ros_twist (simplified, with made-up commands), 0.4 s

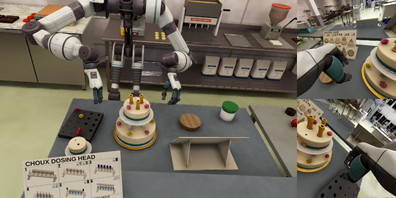R 699 -76 239, 0 0 -100, 94 35 0, 31, tips 21 32 153, 30 83 155, 5 84 154. L 593 329 192, 24 -26 -94, -76 -65 -1, 37, tips 22 -29 154, 30 -87 155, 6 -87 154. Base. Camera 1684 205 1021, -79 1 -61, -5 100 8

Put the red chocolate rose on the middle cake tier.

right_twist: {linear: {x: -0.104, y: -0.189, z: -0.105}, angular: {x: 0.01, y: -0.01, z: 0.19}}
right_gripper: {position: 0.030}
right_thumb: {thumb_x: 0.000, thumb_y: 0.000, thumb_z: 0.000}
right_index: {index_x: 0.000, index_y: 0.000, index_z: 0.000}
right_middle: {middle_x: 0.000, middle_y: 0.000, middle_z: 0.000}
left_twist: {linear: {x: 0.000, y: 0.000, z: 0.000}, angular: {x: 0.00, y: 0.00, z: 0.00}}
left_gripper: {position: 0.037}
left_thumb: {thumb_x: 0.000, thumb_y: 0.000, thumb_z: 0.000}
left_index: {index_x: 0.000, index_y: 0.000, index_z: 0.000}
left_middle: {middle_x: 0.000, middle_y: 0.000, middle_z: 0.000}
cmd_vel: {linear: {x: 0.000, y: 0.000}, angular: {z: 0.000}}
